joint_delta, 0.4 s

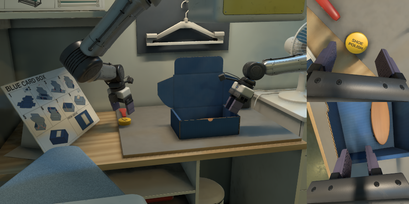R joints 4 46 -67 125 26 -55 -12, 198 -108 114, 8 46 -88, 99 -16 0, 31. L joints 16 44 -43 92 51 -64 -29, 438 295 87, 13 -22 -97, -85 -53 0, 82. Torso joints 540. Base. Camera -768 541 479, 91 -29 -28, -31 -95 -2

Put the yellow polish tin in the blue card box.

R499498499493497503499500 L504461486426486538470499 B500500500
